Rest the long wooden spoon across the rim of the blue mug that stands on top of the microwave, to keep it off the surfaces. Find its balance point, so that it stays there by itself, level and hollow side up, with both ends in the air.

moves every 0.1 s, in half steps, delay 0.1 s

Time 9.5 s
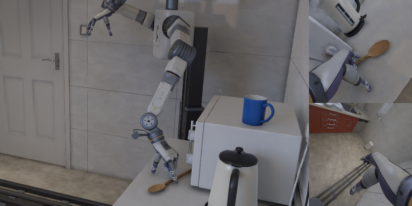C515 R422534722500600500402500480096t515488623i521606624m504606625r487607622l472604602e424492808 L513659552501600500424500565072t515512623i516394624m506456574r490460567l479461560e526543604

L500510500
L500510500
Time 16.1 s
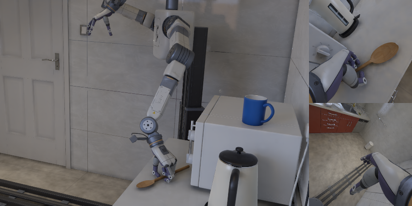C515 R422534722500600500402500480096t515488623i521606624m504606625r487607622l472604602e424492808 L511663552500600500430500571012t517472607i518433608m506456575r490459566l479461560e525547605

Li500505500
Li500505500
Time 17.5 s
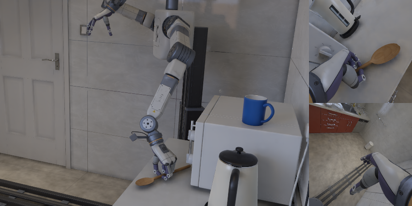C515 R422534722500600500402500480096t515488623i521606624m504606625r487607622l472604602e424492808 L511661552500600500430500571001t518466606i519444608m506456570r490460561l479461555e526546605

L481456507
L475454508m500500497r500499498l500499498
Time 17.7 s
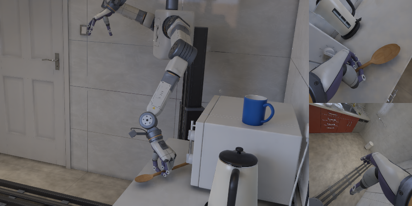C515 R422534722500600500402500480096t515488623i521606624m504606625r487607622l472604602e424492808 L510657553500600500430500571001t518466606i519444608m506456568r491460560l479461554e527543604

L482470504
hold
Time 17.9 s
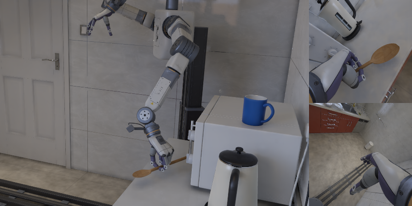C515 R422534722500600500402500480096t515488623i521606624m504606625r487607622l472604602e424492808 L507653553500600500430500571001t518466606i519444608m506456567r491459559l479460553e529540603

Lm500499498r499499499l500499499
hold
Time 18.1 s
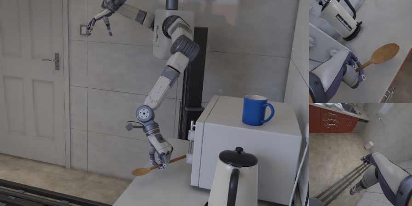C515 R422534722500600500402500480096t515488623i521606624m504606625r487607622l472604602e424492808 L507652553500600500430500571001t518466606i519444608m506456566r491459558l479460553e529539603

hold
L500500502
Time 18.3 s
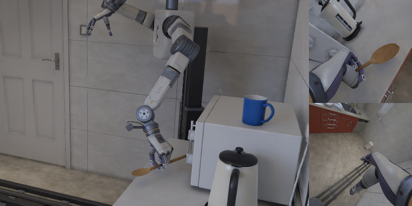C515 R422534722500600500402500480096t515488623i521606624m504606625r487607622l472604602e424492808 L507652553500600500430500571001t518466606i519444608m506455564r490458558l478459552e529539603

L499494502
L496472501
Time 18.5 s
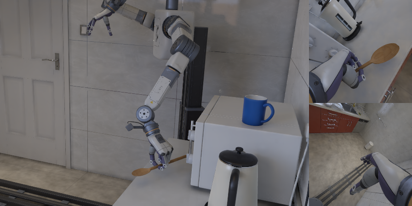C515 R422534722500600500402500480096t515488623i521606624m504606625r487607622l472604602e424492808 L507652554500600500430500572001t518466606i519444608m506455564r490458558l478459552e529539603

L492446500
L492418500
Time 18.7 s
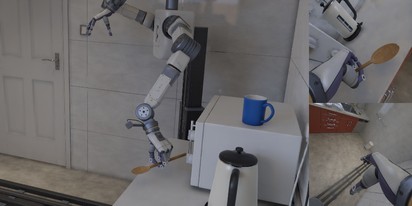C515 R422534722500600500402500480096t515488623i521606624m504606625r487607622l472604602e424492808 L507649554500600500430500571001t518466606i519444608m506455564r490458558l478459552e530537603

L492398502
L498386500500498498500
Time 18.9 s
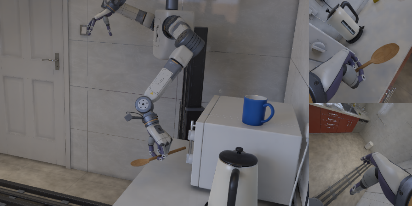C515 R422534722500600500402500480096t515488623i521606624m504606625r487607622l472604602e424492808 L506640554500600500430500572001t518466606i519444608m506455564r490458558l478459552e534532602

L504388501
L510388498498496499500
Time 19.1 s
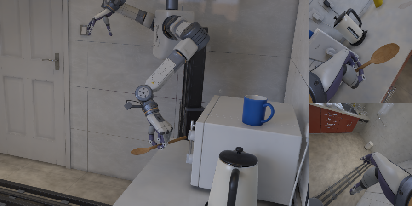C515 R422534722500600500402500480096t515488623i521606624m504606625r487607622l472604602e424492808 L505628554500600499430501571001t518466606i519444608m506455564r490458558l478459552e539525602

L516390496497494497500
L523394495497494497500
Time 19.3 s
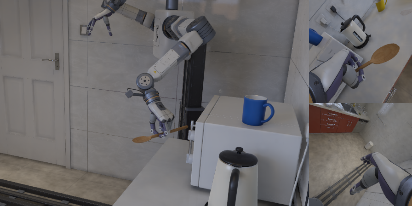C515 R422534722500600500402500480096t515488623i521606624m504606625r487607622l472604602e424492808 L507616554501600498429502570001t518466606i519444608m506455564r490458558l478459552e544519603

L532394495499494496500e558458521
L541396492497494497500
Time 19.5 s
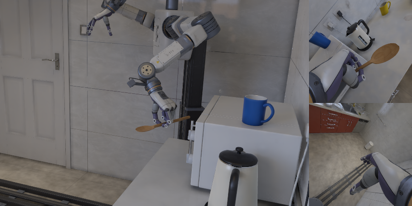C515 R422534722500600500402500480096t515488623i521606624m504606625r487607622l472604602e424492808 L509606553502600497427504568001t518466606i519444608m506455564r490458558l478459552e549514604

L549400491497492497500
L557406489497492497500
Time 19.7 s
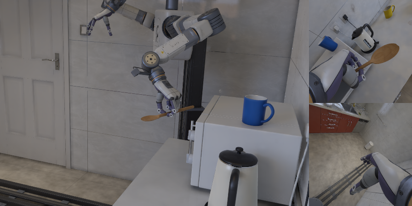C515 R422534722500600500402500480096t515488623i521606624m504606625r487607622l472604602e424492808 L514595552504600496426505567001t518466606i519444608m506455564r490458558l478459552e556510607

L563410487499494496500
L573416487497494497500
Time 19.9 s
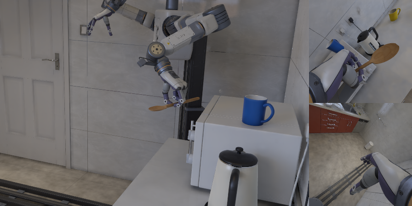C515 R422534722500600500402500480096t515488623i521606624m504606625r487607622l472604602e424492808 L520585551505600496424507565001t518466606i519444608m506455564r490458558l478459552e561506610

L579424486497494497500
L585432484497492497500i501505497
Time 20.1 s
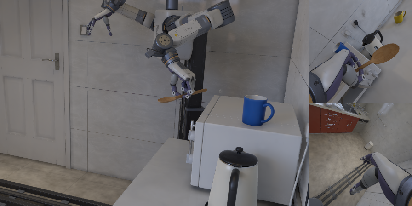C515 R422534722500600500402500480096t515488623i521606624m504606625r487607622l472604602e424492808 L528577550506600495423508563001t518466606i519444608m506455564r490458558l478459552e566501613

L589440483497492497500
L596448481497492495500
